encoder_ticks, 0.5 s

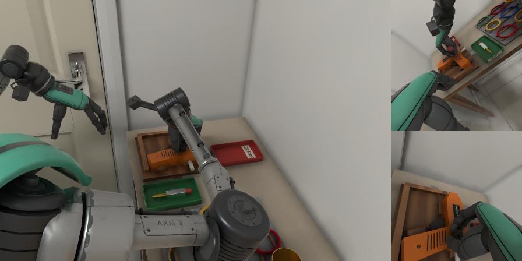R joints 68 41 -66 103 45 -71 43, 560 -99 58, -3 -1 -100, 97 26 -3, 14, tips 22 35 123, 23 61 124, 6 66 125, -10 41 58, -21 40 52. L joints 28 28 -18 138 46 -101 6, 392 97 129, 0 0 -100, -73 69 0, 96, tips 15 12 123, 21 -106 124, 4 -106 125, -13 -107 122, -28 -104 102. Torso joints 233. Base. Camera -72 -519 659, 70 41 -58, 53 -85 3
2820,2516,1297,3221,2562,1237,2539,14,22,35,123,23,61,124,6,66,125,-10,41,58,-21,40,52,2362,2362,1845,3616,2568,895,2114,96,15,12,123,21,-106,124,4,-106,125,-13,-107,122,-28,-104,102,233,0,0,2048

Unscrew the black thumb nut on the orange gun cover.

2830,2552,1297,3184,2719,1348,2276,3,13,44,119,22,57,123,7,57,122,-10,43,57,-22,42,51,2361,2362,1843,3615,2566,896,2114,96,15,12,123,21,-106,124,4,-106,125,-13,-107,122,-28,-104,102,234,0,0,2047
